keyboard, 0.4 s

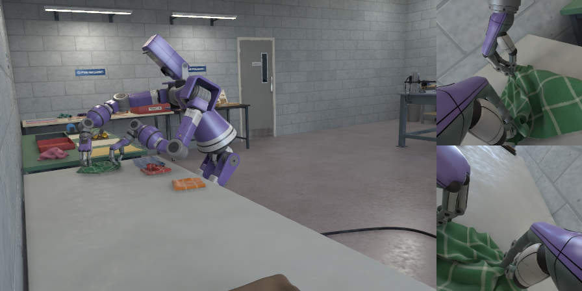R -717 411 1871, 0 100 0, 16 0 -99, 0, tips 14 50 121, 24 55 125, 3 58 125, -12 51 122. L -572 416 1888, -9 99 -5, 88 10 47, 0, tips 13 -42 123, 16 -56 125, 4 -53 125, -13 -51 122. Base. Camera 1257, -1 18 98, 100 5 0

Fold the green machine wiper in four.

L> a1 r2 s31 k1 e6 j2 index 0 2 0 ring 0 1 0
